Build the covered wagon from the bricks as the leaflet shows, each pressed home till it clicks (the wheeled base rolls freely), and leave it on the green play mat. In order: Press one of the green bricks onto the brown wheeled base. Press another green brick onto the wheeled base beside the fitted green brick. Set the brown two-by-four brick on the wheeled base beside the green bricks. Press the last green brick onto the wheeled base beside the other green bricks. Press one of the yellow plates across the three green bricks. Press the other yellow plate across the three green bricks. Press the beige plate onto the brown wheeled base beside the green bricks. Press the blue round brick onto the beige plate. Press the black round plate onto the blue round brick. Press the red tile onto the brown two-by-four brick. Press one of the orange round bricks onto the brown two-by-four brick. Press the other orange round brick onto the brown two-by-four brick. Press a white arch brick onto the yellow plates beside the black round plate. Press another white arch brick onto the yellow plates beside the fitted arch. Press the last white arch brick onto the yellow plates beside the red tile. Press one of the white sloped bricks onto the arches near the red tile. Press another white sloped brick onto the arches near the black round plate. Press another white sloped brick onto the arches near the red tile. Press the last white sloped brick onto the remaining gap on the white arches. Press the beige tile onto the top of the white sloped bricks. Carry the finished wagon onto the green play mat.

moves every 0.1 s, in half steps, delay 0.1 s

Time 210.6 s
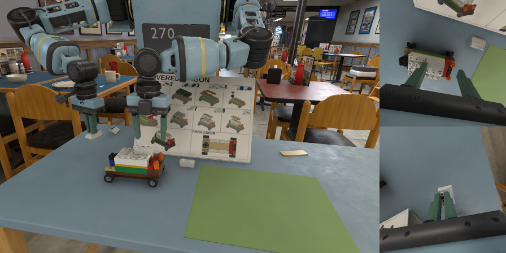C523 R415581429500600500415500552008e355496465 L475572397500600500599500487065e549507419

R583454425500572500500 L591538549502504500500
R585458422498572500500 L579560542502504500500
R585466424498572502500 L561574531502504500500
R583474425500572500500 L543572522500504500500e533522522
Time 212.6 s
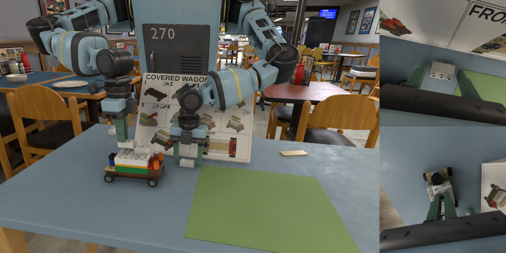C523 R453572393501600499515501599008e390503435 L501600410500600500598500482057e571519429

R502510500
R502508500
hold
R500502498
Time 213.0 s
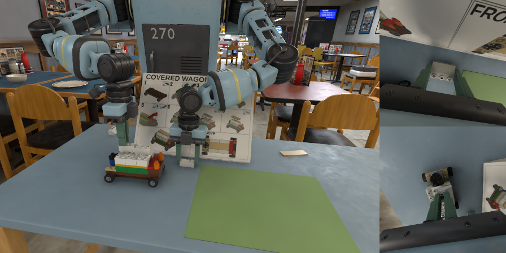C523 R453575393501600499515501599008e391504436 L501600410500600500598500482047e571519429

R499502496
R499502494
R500504498
R498504500
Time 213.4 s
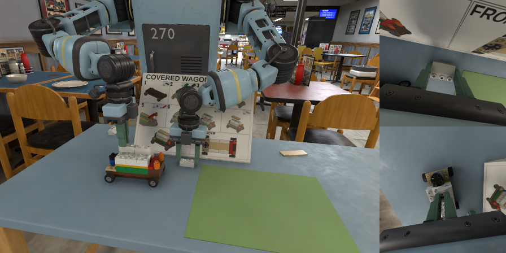C523 R453575392501600500515500599008e391504435 L501600410500600500598500482047e571519429

R498508500
R498516500
R498528500
R496540503
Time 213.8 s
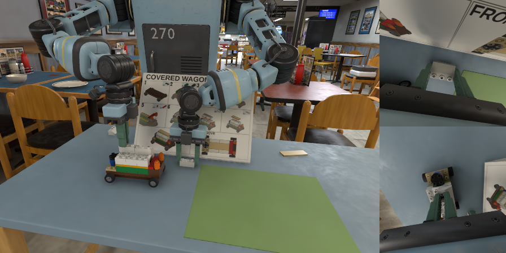C523 R454575392501600499515501599008e391504436 L501600410500600500598500482047e571519429

R494538501
R492538502
R492538502502500502500
hold
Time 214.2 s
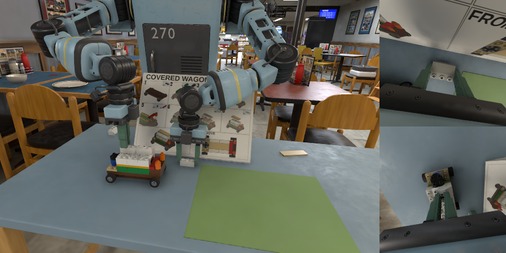C523 R454576392501600499515501599008e392505436 L501600411500600500598500482047e571519429

hold
R490520502
R490506502500500502516
R494502501
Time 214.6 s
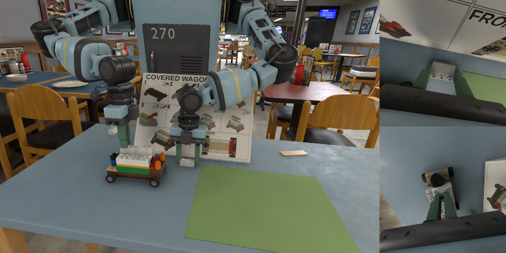C523 R454576392501600499515501599008e392505435 L501600411500600500598500482047e571519429

hold
hold
R501502504 L500498500
R500486500 L498486500
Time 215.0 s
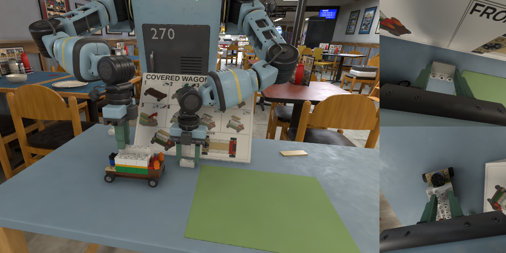C523 R453576392500600499515501599024e391505436 L501600410500600500598500482047e571519429

R494472501500498500500 L498472500500504500500
R470476514500484500503 L495466497500524500500
R443490533502468500500 L493466493500550500500
R420502558502454500500e419478542 L488460490500572498500
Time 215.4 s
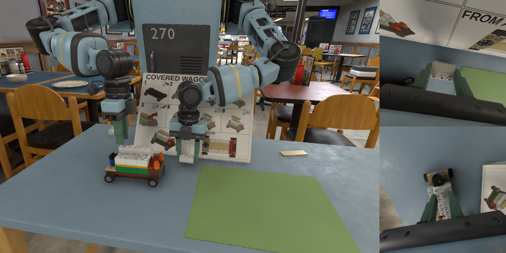C523 R451571394500600499510501600028e388502436 L500595409500600500597500475047e572517427

R409506579502442500500 L481452487500586498500
R413510595502438500500 L478448484502594500500
R422516603502438500500 L476452482502596500500
R432522609500438500500 L473454479500596500500
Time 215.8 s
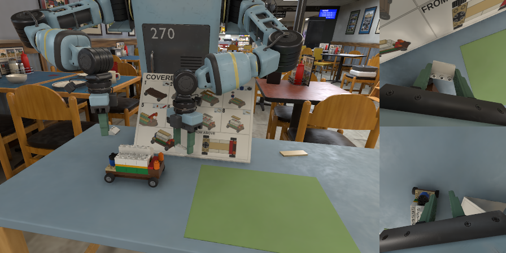C523 R433572409501600499471501596027e369498448 L497585407500600500566500425047e569508422

R440526612500438500500 L471456477500596500500
R449530616502438500500 L468460474500596498500e465456478
R458532618502438500500 L464466470500596498500
R468536620502436500500 L461472467500596500500
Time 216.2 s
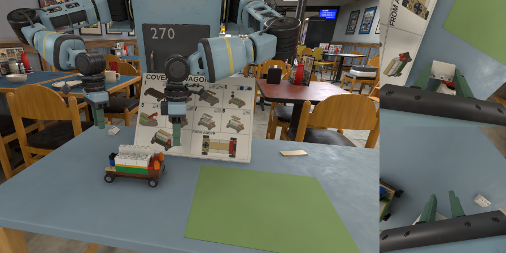C523 R420578433500600499431501572027e355496465 L491575402500600500501500400047e563499417

R480538618500438500500 L459478467500594500500
R492538607500444500500e485508540 L459484465500596500500
R502534591500454500500e494512524 L457490466500596500500
R508528570500464500500 L456498462500596500500
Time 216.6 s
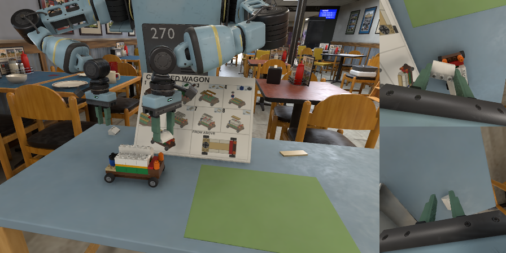C523 R416587460500600500405500531027e349497479 L481570394500600500429500430047e550493414

R507520547500476500500 L456504464500592500500
R505510526502486500500 L461510467498584500500
R502504508 L466514472498576500500
L476514480500558498500
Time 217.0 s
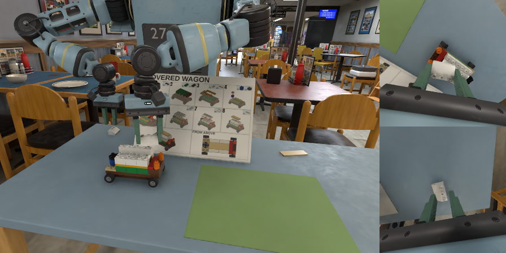C523 R417590469500600500401500515027e350499480 L472571386500600500401500487047e539494415

L485512487500540498500
L493506493500522500500
hold
hold
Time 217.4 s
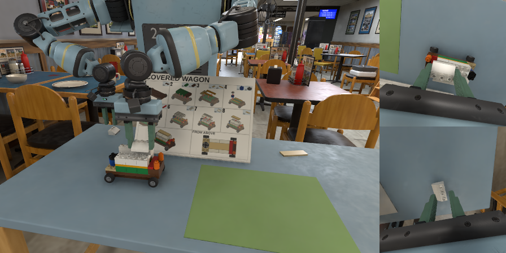C523 R417590469500600500401500515027e350499480 L469573384500600500401500512047e535495416

R501508494 L493502507
R500516488 L488506513502500502500
R500520490 L490512510
R499518496 L497514505
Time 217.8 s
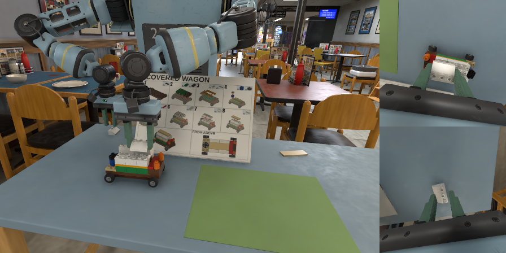C523 R417592467500600500401500515027e350500479 L467574385500600501401500513047e534495417

R500514500 L501520504
R500510500500500500472 L501522504
R500506500 L501520504
L500514502
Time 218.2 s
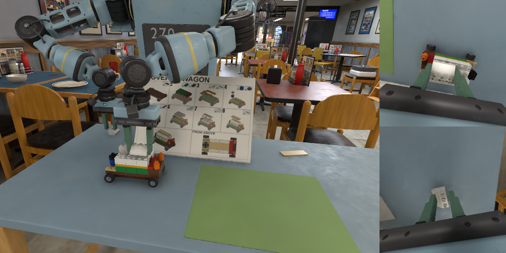C523 R417595467500600500401500515022e351502478 L467577386499600501401499513047e533497417

L500512502
L500510502
hold
L502506500
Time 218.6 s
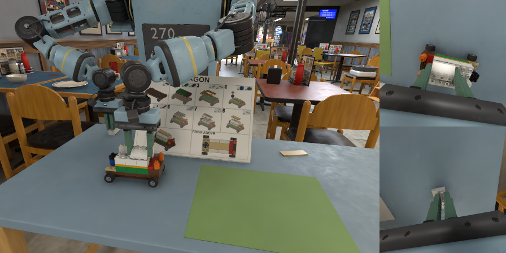C523 R417595467500600500401500515008e351502478 L467580387499600501401499513047e533499418

L502512500
L500518500
L500528500
L502534500
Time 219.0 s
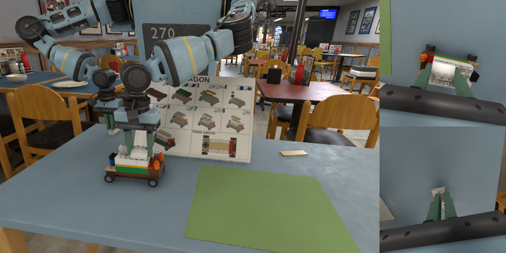C523 R417595467500600500401500515008e351502478 L467580387500600501401500512047e532499418

L504536499
hold
hold
hold
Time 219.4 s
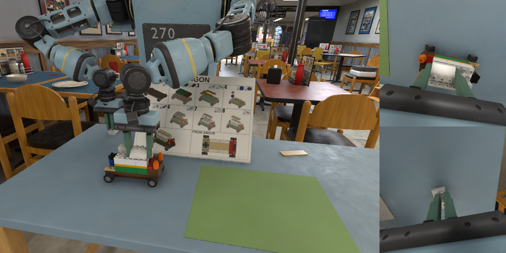C523 R417595467500600500401500515008e351502478 L466581387499600501401499513047e532500419

L506514499
L506504499500500498510
L504502499500500498509
hold
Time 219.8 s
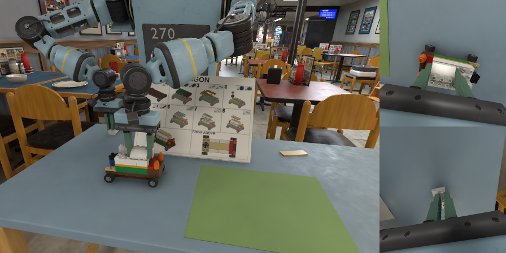C523 R417595467500600500401500515008e351502478 L467581387499600501401499513057e533500418

hold
L502496500
L500476500
L500456500
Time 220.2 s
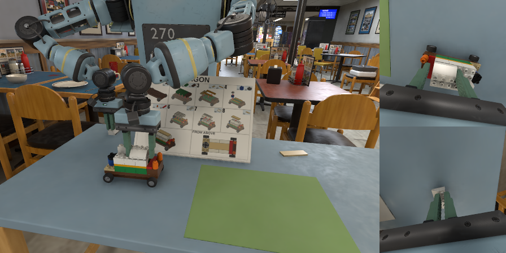C523 R417595467500600500401500515008e351502478 L467581387500600501401500513056e533499418

L500466500
L500488502
L498500502
L500500500500500500466
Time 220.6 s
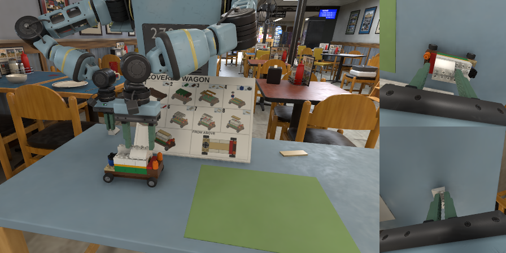C523 R417595467500600500401500515008e351502478 L467574387500600501401500513056e534496417

hold
hold
hold
hold
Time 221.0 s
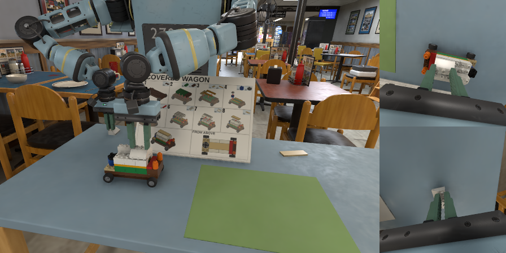C523 R417595467500600500401500515008e351502478 L467574387500600501401500513022e534496417

hold
L500502500
L500510500
L500520500
L500528498
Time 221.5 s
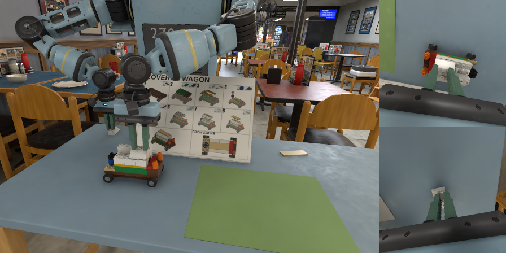C523 R417595467500600500401500515008e351502478 L467575386500600501401500513022e534496417

L501536494
L503534493
hold
hold
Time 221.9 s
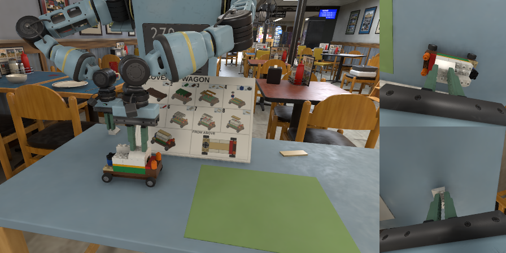C523 R417595467500600500401500515008e351502478 L466576386500600501401500513022e532497418

L507538493
L505542493
hold
hold
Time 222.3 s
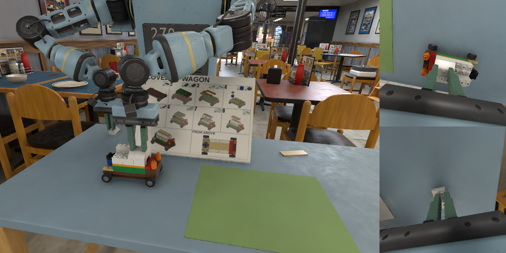C523 R417595467500600500401500515008e351502478 L466576387500600502401500513022e532497418

hold
R499486494 L509522496
R500470490500504500500 L510502500
R509454474500516500500 L506486501498500500500
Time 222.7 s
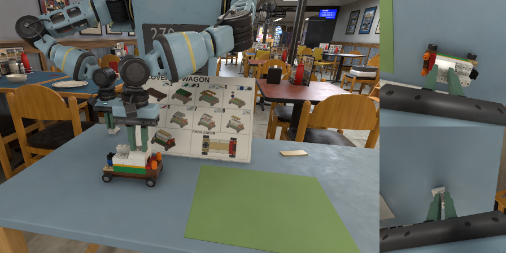C523 R417592467500600500401500516008e350501478 L467576386500600502401500513022e533497417

R520444457500532500500 L506472501498498500527
R530436433500548502500 L530474498498488500500
R540434411500558502500e525488438 L564488494500476500500
R547444397500560502500e534492426 L599498495500466502500
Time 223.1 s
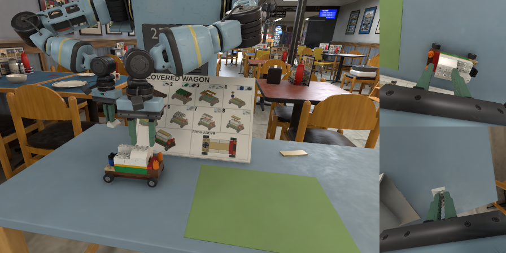C523 R423579453500600500412500547008e353498471 L474572386500600501400500504049e542494415

R550452390500560502500e542498424 L618502501500458502500
R550462390500562500500e549502429 L626504510500454500500
R551470388500562500500e556504430 L625506516502454500500
R551480384500562500500e562508431 L624510521502454500500
